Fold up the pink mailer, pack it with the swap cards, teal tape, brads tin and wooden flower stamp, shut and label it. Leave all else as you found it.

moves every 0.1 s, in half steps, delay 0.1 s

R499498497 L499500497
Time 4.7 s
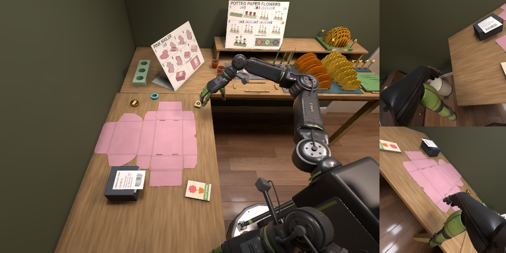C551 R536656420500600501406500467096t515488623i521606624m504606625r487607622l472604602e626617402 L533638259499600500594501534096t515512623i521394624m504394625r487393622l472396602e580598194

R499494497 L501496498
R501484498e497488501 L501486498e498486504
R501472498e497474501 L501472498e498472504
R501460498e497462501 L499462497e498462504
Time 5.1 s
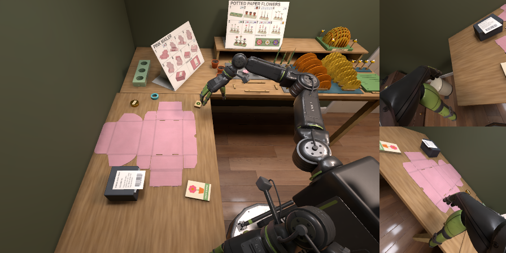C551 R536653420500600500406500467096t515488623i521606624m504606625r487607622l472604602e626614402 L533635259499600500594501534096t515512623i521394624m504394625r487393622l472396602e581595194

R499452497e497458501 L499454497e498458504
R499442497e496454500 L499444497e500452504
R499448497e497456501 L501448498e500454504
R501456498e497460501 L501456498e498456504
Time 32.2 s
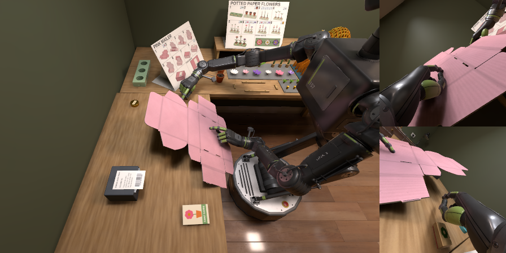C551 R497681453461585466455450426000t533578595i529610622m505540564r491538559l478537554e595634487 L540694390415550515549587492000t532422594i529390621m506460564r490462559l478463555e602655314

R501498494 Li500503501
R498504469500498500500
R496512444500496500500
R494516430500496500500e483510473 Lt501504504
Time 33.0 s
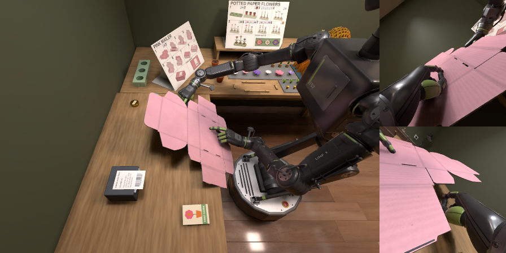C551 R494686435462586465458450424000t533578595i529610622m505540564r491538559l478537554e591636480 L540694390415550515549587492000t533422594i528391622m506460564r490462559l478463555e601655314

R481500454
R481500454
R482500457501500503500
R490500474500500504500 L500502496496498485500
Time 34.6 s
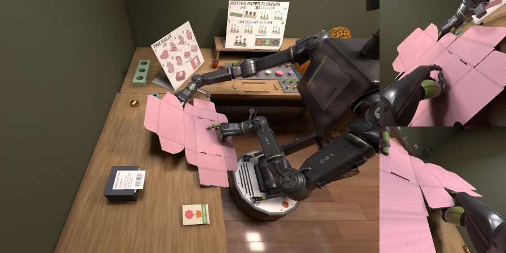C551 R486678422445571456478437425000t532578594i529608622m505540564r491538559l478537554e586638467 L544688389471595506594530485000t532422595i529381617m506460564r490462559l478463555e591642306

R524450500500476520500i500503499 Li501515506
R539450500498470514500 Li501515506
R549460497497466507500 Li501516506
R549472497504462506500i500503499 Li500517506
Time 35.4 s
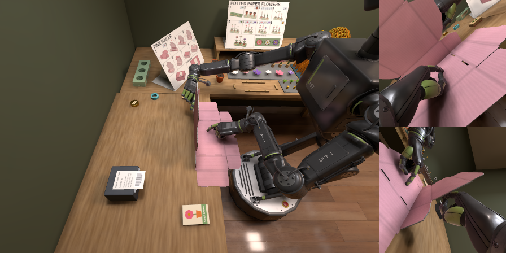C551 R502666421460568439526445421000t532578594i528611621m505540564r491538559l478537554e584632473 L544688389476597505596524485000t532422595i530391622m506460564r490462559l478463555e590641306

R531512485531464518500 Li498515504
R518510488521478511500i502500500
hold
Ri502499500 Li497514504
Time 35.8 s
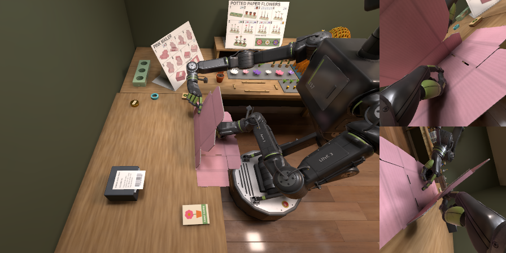C551 R507669419466575444548462421000t532578594i528612621m505540564r491538559l478537554e580627471 L544688389476597505596524485000t532422595i530392622m506460564r490462559l478463555e589641306

R503498499 Li497513503
Ri502499500
Ri502499500
R503500499502498501500 Li498513503
R510508493511488505500 Li498512503
R515518485522480510500i502498501
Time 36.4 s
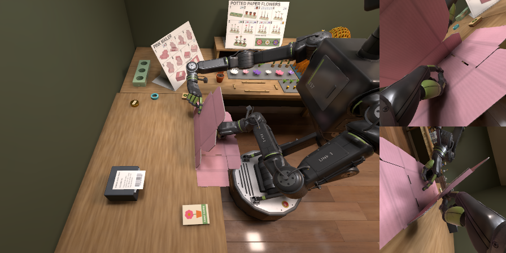C551 R507669419467576444549463421000t532578594i529610621m505540564r491538559l478537554e580627471 L544688389477597505596524484000t532422595i529391621m506460564r490462559l478463555e589641306

R516526483526480509500 Li498512504
R513528486526486505500
R507516490516492503500i502500500
hold
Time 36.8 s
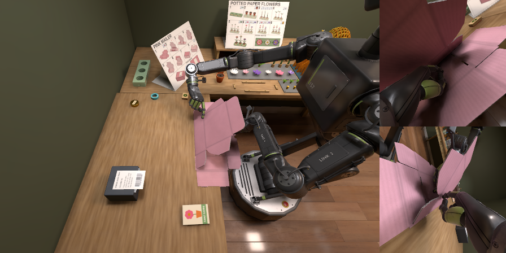C551 R510674416470583454560479423000t532578594i531612620m505540564r491538559l478537554e578625468 L544688389477597505596524484000t532422595i529390622m506460564r490462559l478463555e589641306

Ri499496502
R496504498500504500500
R482502505487516494500i498494502
R465500515473532488500 Li498512503
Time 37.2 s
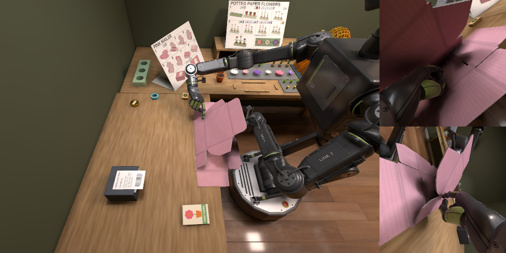C551 R509675417471582451558475422000t532578594i531614620m505540564r491538559l478537554e577625466 L544688389477597505596524484000t532422595i529390622m506460564r490462559l478463555e589641306

R461504524470544483500i497492503
R464512532479550478500i498492503
R471516537485552474500i500497502 L507510494496500494500
R478516541487550470500
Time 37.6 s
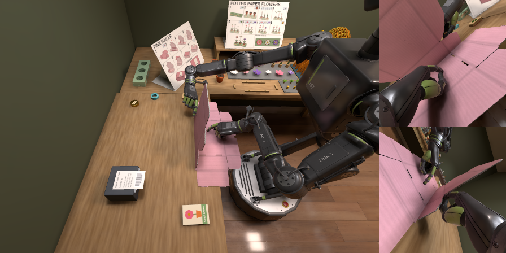C551 R502676422467579447529455415000t532578594i528607622m505540564r491538559l478537554e577626464 L544688389477597505596524484000t532422595i529391621m506460564r490462559l478463555e589641306

R484518546492542473500i501500500
R485516548496534479500i500503499 Li498511503
R488512553504528486500t501500501
R491504561508520492500i500503499e512492533 L509506495i498510503
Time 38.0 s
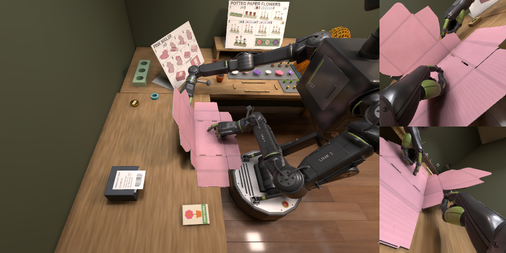C551 R498681433468582453494449414000t532578594i529608622m505540564r491538559l478537554e581630469 L544688389477597505596524484000t532422595i528391622m506460564r490462559l478463555e589641306

R508488586505510498500e514484548 L529482493
R525472603503504499500e526484560 L550456491i499510503
R543460580505500498500e548492575 L558454493500500500500
R555458544507498494500e560496578 L556470492504500506500i502493498
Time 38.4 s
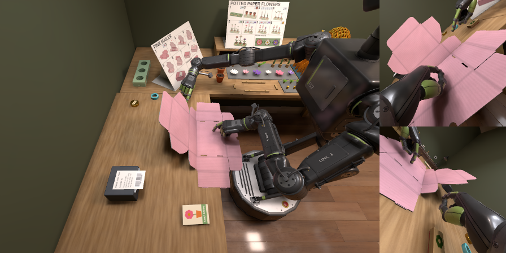C551 R502677453467585459487453413000t533578595i529610622m505540564r491538559l478537554e588628484 L552682388478597504596523484000t532422595i527401624m506460564r490462559l478463555e590641305

R559458526510498491500 L554484491506500507500i502490497
R560456502513498490500 L557492490506500511500i501491497
R565454467517498486500 L565500491510502517500e531522485
R569458438521496483500 L576510492513502521500e540528485
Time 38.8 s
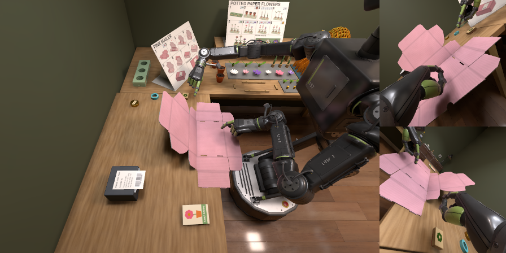C551 R513669456473590467485462409000t533578595i529610622m505540564r491538559l478537554e598626496 L563680387471595508594530485000t532422595i529391621m506460564r490462559l478463555e593643302

R558468407523496482500 L582522492516500524500e551538488
R545482382524496480500 L586532494517500527500e559542491
R526500370525496478500 L582540497517502527500e558540497
R510514371527498479500 L570540500514502523500e551534503
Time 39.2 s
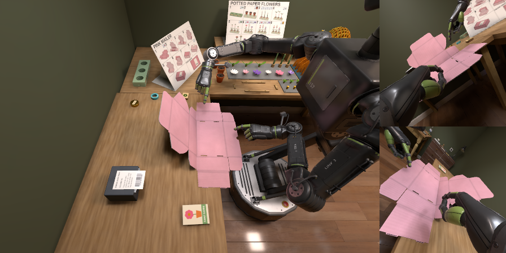C551 R524664436487598483484481403000t533578595i529610622m505540564r491538559l478537554e600620500 L580685386454587519587548489000t532422595i528390621m506460564r490462559l478463555e604651299

R500532376523498482500 L541526501509502515500
R495544387517498486500
R498556416510498491500
R500556450
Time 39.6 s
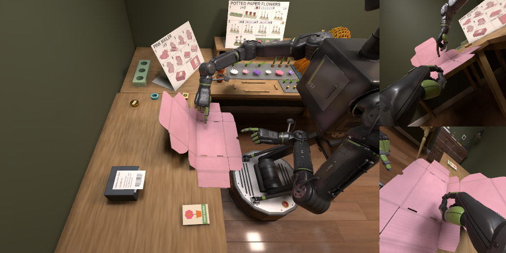C551 R524672411500600498484498401000t533578595i529610622m505540564r491538559l478537554e585621484 L586690386447581524582556491000t532422595i528390621m506460564r490462559l478463555e611655300

R503536479
L504498502
R502498501
hold
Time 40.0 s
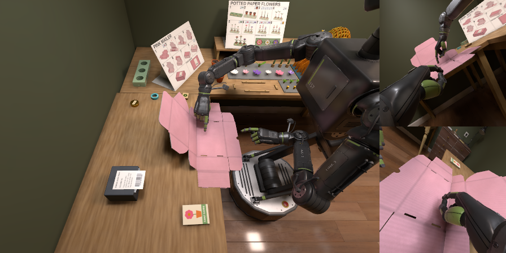C551 R524679407500600498484498401000t533578595i529610622m505540564r491538559l478537554e583624478 L586689386447581524582556491000t532422595i528390621m506460564r490462559l478463555e611655300

R503500499 L501498498
R514512497500502500500
R527526494500504500500e512508512 L501502498
R524528495 L499520497
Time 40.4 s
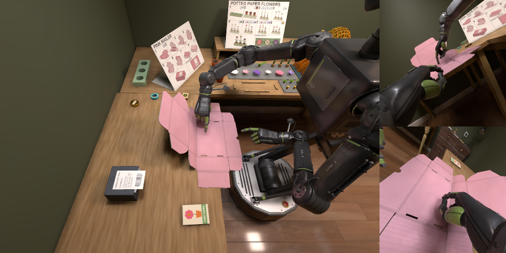C551 R527682406500600498482498402000t533578595i529610622m505540564r491538559l478537554e584626480 L586690386447582524582556491000t532422595i528390621m506460564r490462559l478463555e611655299

R514524497 L498538495
R506522501 L494546493
R500518500i500500499 L490542493e499500502
R494518499 L480528496e490496502
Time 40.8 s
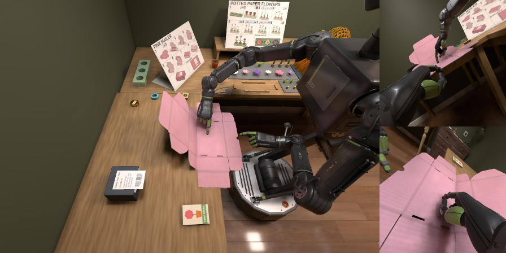C551 R528685406500600497482497402000t533578595i529611621m505540564r491538559l478537554e585627480 L585698385447581524582556491000t532422595i528390621m506460564r490462559l478463555e612656299

R487516499i499498501 L470512498e487494501
R483514499i498498501 L463502499e485492500
R481510498506502501500i497498501 L464494497e482488496
R487510501i496496502 L471466496498504499500e479480489
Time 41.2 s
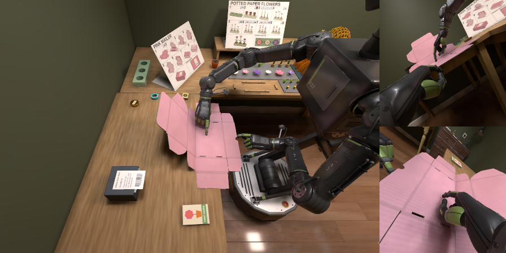C551 R525686406500600495483495402000t533578595i532615619m505540564r491538559l478537554e584628478 L579700385447581524582556491000t532422595i528390621m506460564r490462559l478463555e610655299

Ri496496502 L480440496494506499500e477472479
Ri496495503 L475430493491508500500e470466478
Ri497493503 L464432493489508500500i501497499e465462480
Ri499491504 L449442493488508497500i501494498e462458483
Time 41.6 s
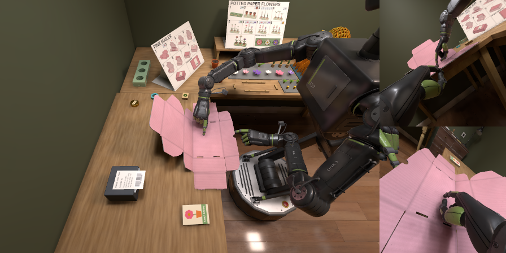C551 R523686406499600495481495402000t533578595i527619618m505540564r491538559l478537554e584628477 L574689384449583522582555484000t532422595i528396623m506460564r490462559l478463555e605649296

Ri500488505 L437452494486506496500e458454486
Ri502487506 L427470492485506494500i499491497e459452489
Ri503485506 L429486493487506490500i499492497e463454490
Ri504486505 L440498493490502487500i498491497e471464496
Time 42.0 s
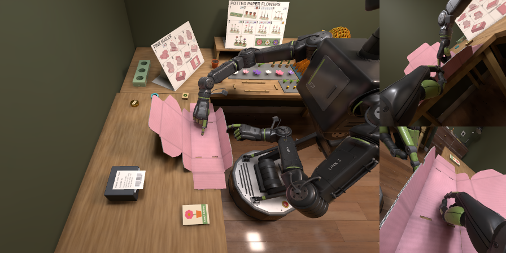C551 R523686405499600496480495402000t533578595i523616619m505540564r491538559l478537554e584628477 L561681383453587517583549473000t532422595i530394623m506460564r490462559l478463555e596640293

Ri504485506 L451504496495500487500i498491497e478476501
Ri504484506 L471508496497498492500i498492497e488488503
Ri504483505 L494502499
Ri505483505 L526492500503494499500
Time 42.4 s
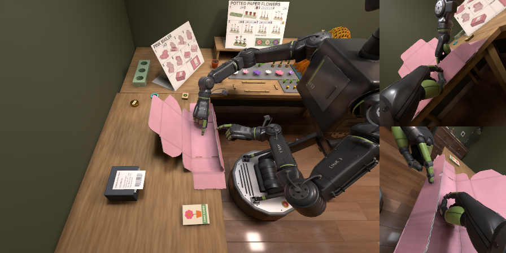C551 R523686405499600495480495402000t533578595i525613620m505540564r491538559l478537554e584628477 L554682382459590514585543471000t532422595i529389621m506460564r490462559l478463555e592634292

Ri505483505 L556486503507492499500
Ri505483505 L573496503509492500500i499497499e525534509
Ri505483504 L576508505508492501500i499498500e527540512
L577504503505494502500i499500500e527536512
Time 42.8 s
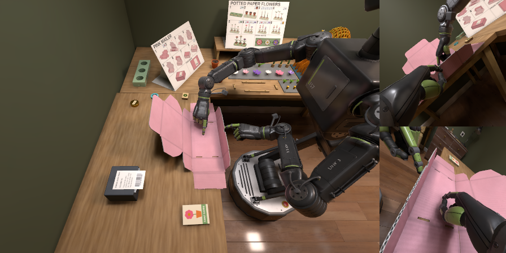C551 R523685405499600495480495402000t533578595i530609622m505540564r491538559l478537554e584628477 L567681383458589517587545478000t532422595i528385620m506460564r490462559l478463555e597641294

R509506508 L572488501i500503501e522528510
R516468518505504493500 L540458498i501504501e503506503
R528424532499514488500i500487503 L503432497501498498500i501504501e485488500
R541402551488530484500i498501500 L472428494504494495500e475472498
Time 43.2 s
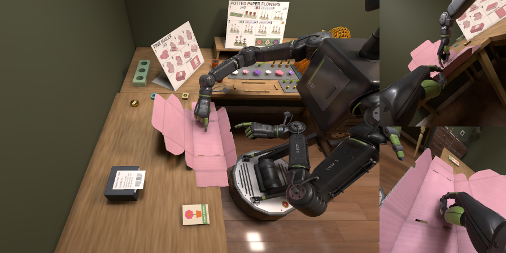C551 R525681408502600495477496403000t533578595i532597624m505540564r491538559l478537554e584626479 L576675383458589518587545479000t532422595i528388621m506460564r490462559l478463555e599644295

R559414570480542476500i498512498 L452442490504492491500
R570434585477550473500i498513497 L436458483504496480500
R576450590476550470500i499509497 L425472478505504469500
R583460591474550469500 L422484474507504470500e486430452
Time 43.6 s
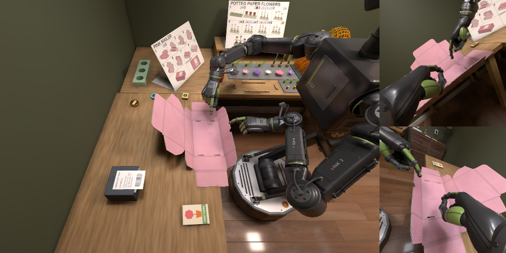C551 R540663425516596475443488419000t533578595i529608622m505540564r491538559l478537554e604618504 L563664380471594520593533483000t532422595i528390621m506460564r490462559l478463555e593633289

R589466587473550471500 L424494475507500475500e489444465
R600478576475550472500 L429502478508498477500e494460478
R606496562475550472500 L439508480506498481500e496472483
R605526535477548473500 L464506487504498491500
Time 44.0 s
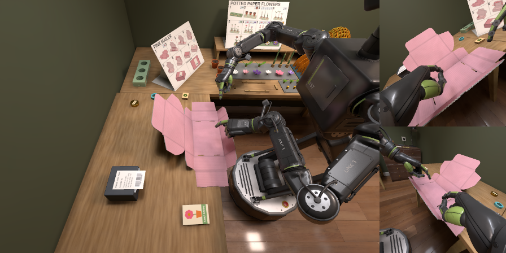C551 R558658439520586454418489443000t533578595i529610621m505540564r491538559l478537554e625608517 L550664376486596524597518484000t532422595i528390621m506460564r490462559l478463555e592624284

R595554507481542474500 L490502493502498496500
R564566482488526484500
R529562473
R509538480
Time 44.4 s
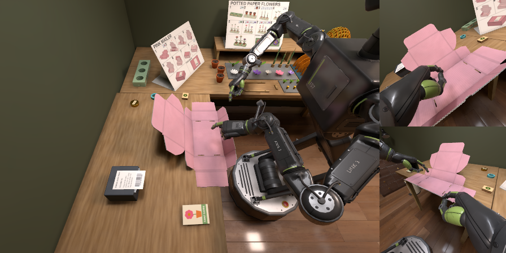C551 R575671438519576438406496467000t533578595i529610621m505540564r491538559l478537554e638599520 L547665375488596525598515485000t532422595i528390621m506460564r490462559l478463555e591623283

R501514492
hold
L503498499
R503496499
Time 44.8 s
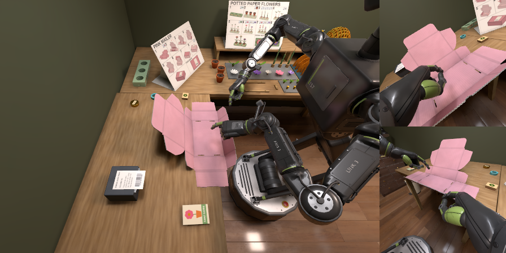C551 R575673438519577439406496466000t533578595i529610621m505540564r491538559l478537554e637601520 L547665375489596525598515485000t532422595i528390621m506460564r490462559l478463555e591623283

hold
L502498496
L502500496
hold
hold
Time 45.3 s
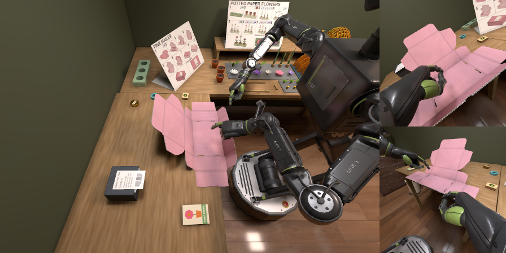C551 R575673438519577439406496466000t533578595i529610621m505540564r491538559l478537554e637601520 L547665375488596525598515485000t532422595i528390621m506460564r490462559l478463555e591623283

hold
Lt500501502m500500501
Lt499516516i498501502m500502512r500502504l500500501
Lt494542529i495503503m499490541r500501528l502505511
Lt489567527i494505503m499459556r497474557l500494540
Lt487566513i495504502m498436544r497440555l495460552
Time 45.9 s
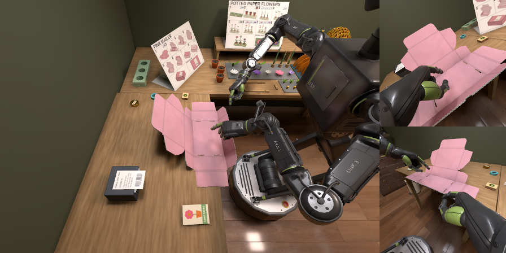C551 R575673438519577439406496466000t533578595i529610621m505540564r491538559l478537554e637601520 L547665375488596525598515485010t529450619i525392623m506458594r491466579l479467563e591623283

Lt488548499m499447518r498432529l493434534
Lt493526496i499500500m500472502l495442505
Lm500490499r500482498
hold
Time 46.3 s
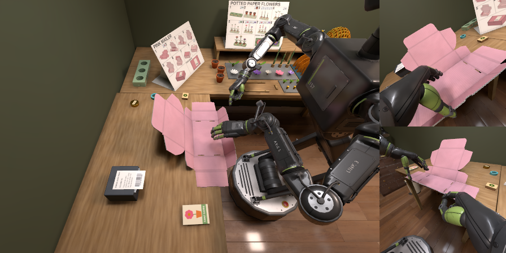C551 R575673438519577439406496466000t533578595i529610621m505540564r491538559l478537554e637601520 L547665375488596525598515485096t516511623i521395624m504395625r488395622l473402605e591623283

Ll499494497
Rt500499502i499500501
Rt498484516i497499502m500498511r499499503l500500501
Rt494458529i495497502m500511540r499499528l502495511
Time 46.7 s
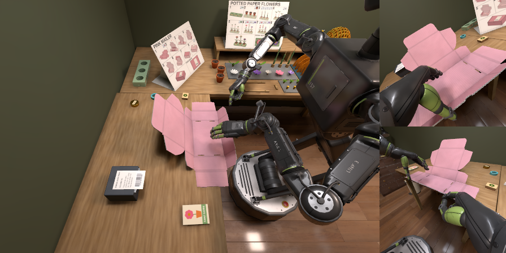C551 R575673438519577439406496466000t533574600i528611622m505539567r490538559l478537555e637601520 L547665375488596525598515485096t515512623i521395624m504394625r487393622l472396602e591623283

Rt489433527i494496502m499542556r498525557l500506540
Rt487434513i495497501m499565544r497556557l495540552
Rt488452500i497498501m499553519r498561531l494572531
Rt492474496m500526503r500539506l495555507
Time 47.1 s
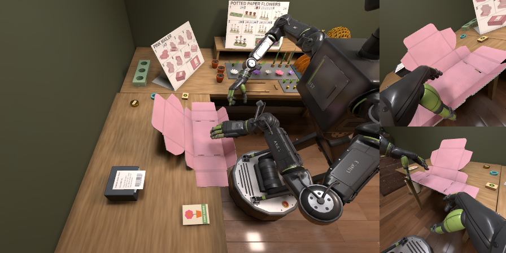C551 R575673438519577439406496466077t521506627i522607624m504589626r488575622l478559607e637601520 L547665375488596525598515485096t515512623i521395624m504394625r487393622l472396602e591623283

Rm500510499r500517498
Rm500504499r500511498l499508496
hold
Rt500499500
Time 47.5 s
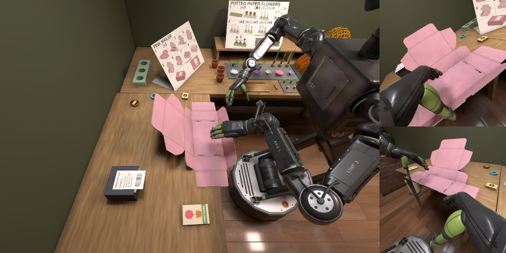C551 R575673438519577439406496466096t515488623i521606624m504606625r488605622l472602603e637601520 L547665375488596525598515485096t515512623i521395624m504394625r487393622l472396602e591623283

hold
hold
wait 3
Re507510499
hold
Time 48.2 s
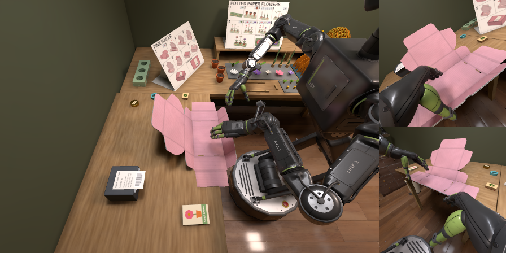C551 R575672438519577439406496466096t515488623i521606624m504606625r488606621l472604602e638601520 L547665375488596525598515485096t515512623i521395624m504394625r487393622l472396602e591623283

hold
Re509510500
hold
R503500497e512520497
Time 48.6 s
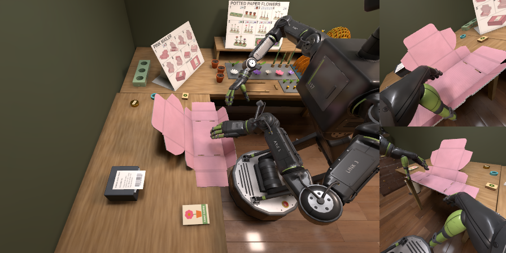C551 R575673438519577439406496466096t515488623i521606624m504606625r488606621l472604602e639603520 L547665375488596525598516485096t515512623i521395624m504394625r487393622l472396602e591623283

Re514520497
Re517522496
Re518528495
R502498496e520532494
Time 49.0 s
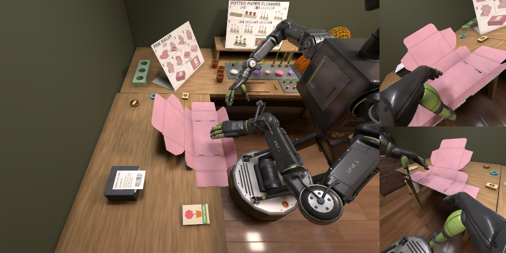C551 R575673438519577439406496466096t515488623i521606624m504606625r488606621l472604602e642607519 L547665375488596525598515485096t515512623i521395624m504394625r487393622l472396602e591623283

Re524538491
R502496496e530546487
R502498496e534556482
Re535562476
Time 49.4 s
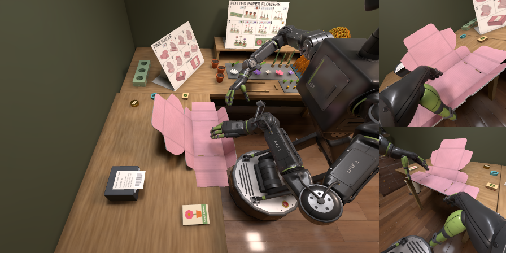C551 R575673438519577439406497467096t515488623i521606624m504606625r488606621l472604602e649618516 L547665375488596525598516485096t515512623i521395624m504394625r487393622l472396602e591623283

Re527552477
hold
hold
hold
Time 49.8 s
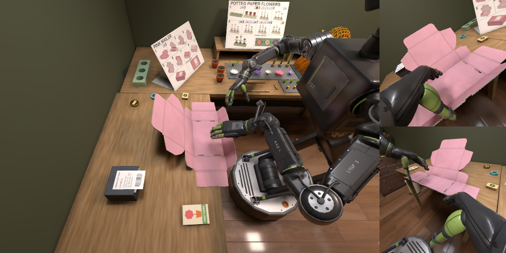C551 R575673438519577439406497467096t515488623i521606624m504606625r488606621l472604602e653625513 L547665375488596525598516485096t515512623i521395624m504394625r487393622l472396602e591623283

Rt500504501i500498501m500497500r500497500l500498501 L500526500500498500500
Rt500510502i500490502m500494501r500492500l500494503 L499552502500496500500
Rt500507502i500497501m500498501r500494500l500496502 L498566504500496500500
Rt500505500i500497500m500496500r500496500l501500500 L498562504499496502500
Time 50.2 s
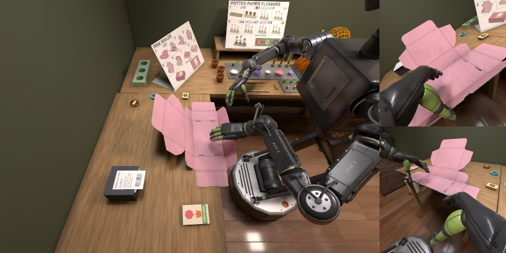C551 R575673438519577439406497467092t515494624i521599626m504602626r488601621l472600604e653624514 L546672375488596524598515487096t515512623i521394624m504394625r487393622l472396602e593628285

Ri500497500m500496500r500495500l501496502 L499556502499496502500e508526512
Ri500496500 L499546502500496500500e505518509
Rt500500499i500496500m500496500l500499501 L500536500t499500500
R501498498t500502499m500496499l500499501 L502528496500504500500
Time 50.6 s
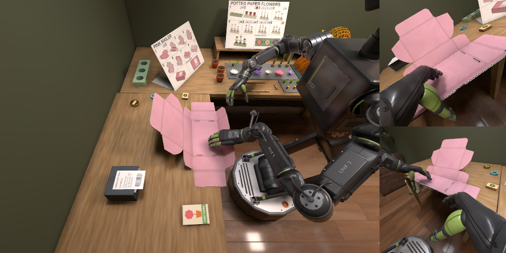C551 R575673438519577439406497467085t515498625i521597626m504599626r488596621l473597606e653624514 L546683376487596524598516489096t516512623i521394624m504394625r487393622l472396602e594632287

Ri500501500m500500499 L500516485498524499500
R495498498498498499500t500509501i500497500m500499500 L497514472493546495500
R462504492498496499500t499500500i500499499m500499500e473544482 L493512466491558492500e490428458
R428510486500494500500t500498500e445568467 L490510467491562490500m501503502e478414471
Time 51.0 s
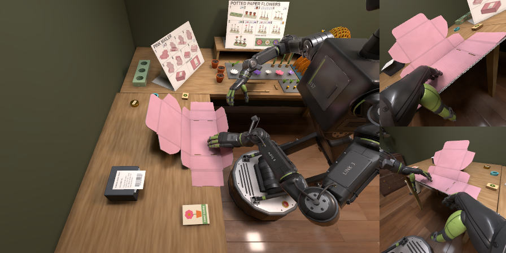C551 R575672438519577439406496466079t515501625i521595626m504596625r488595621l473596607e652625513 L545685374489597523595517473096t515513623i521394624m504391624r487393622l472396602e595629283

R413510479502494501500i500502500 L488510468491562490500m501504503e464402488
R417506475502494501500 L486508472491558490500m501505503e453396508
R427502468 L489508480495536491500t500499500m502507503e463428514
R436500461 Le478468515
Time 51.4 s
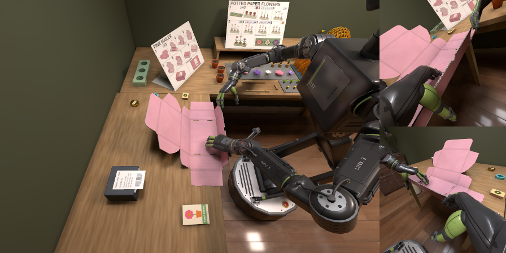C551 R559674434522577440407497462080t515499625i521595625m504594625r488595621l473596607e638638506 L543684368500598519574513434096t515513623i521394624m503390624r487393622l472396602e590610279

R447500453 Lm500506503
R457498444
R475498437
R496498435 Lt500501500m500506502
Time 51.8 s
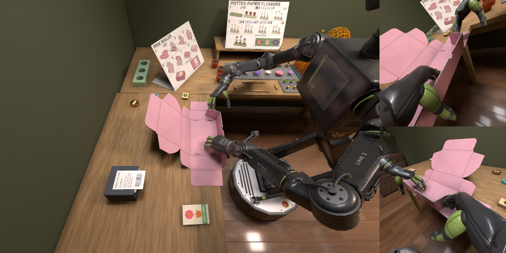C551 R547675423522576439407497462079t515499625i520592626m504594625r488595621l473596607e624646495 L542684367501598520571513430096t515512623i521394624m505392626r487393622l472396602e588606279

R513498440i501503499
R526498450 Lm499507501
R530498461
R528498471 L507514499494500493500t500499500
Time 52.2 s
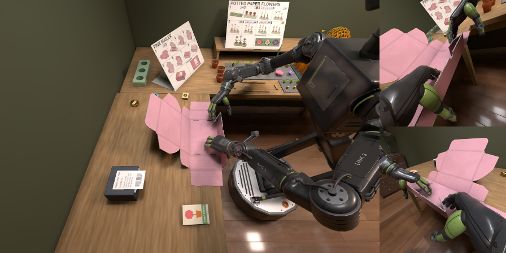C551 R549675412522577439407497463081t515499625i521596625m504594625r488595621l473596607e623649492 L542684367501598520571513430096t515513623i521394624m505392626r487393622l472396602e588606279

R518498484
R504498500i500498501 Lt500499500m499508502
R487498529 L505512498m499509502
R470498563i501496501r500496500l500498501 Lt500499500
